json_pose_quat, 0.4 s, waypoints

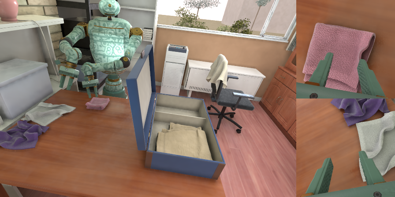R 702 -109 222, 51 -16 -85, -29 -96 0, 47. L 537 -9 74, 35 25 -90, 1 -96 -27, 44. Base. Camera 1522 431 709, -85 -2 -52, -8 99 9
{"right": {"position": [0.702, -0.109, 0.222], "rotation": [0.040, 0.950, -0.143, 0.275], "gripper": 0.047}, "left": {"position": [0.537, -0.009, 0.074], "rotation": [0.134, -0.975, 0.021, -0.177], "gripper": 0.044}, "base": [0.000, 0.000, 0.000]}

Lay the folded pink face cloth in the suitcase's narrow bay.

{"right": {"rotation": [0.041, 0.950, -0.143, 0.275]}, "left": {"position": [0.540, 0.063, 0.093], "rotation": [-0.027, -0.990, -0.009, -0.137], "gripper": 0.050}}
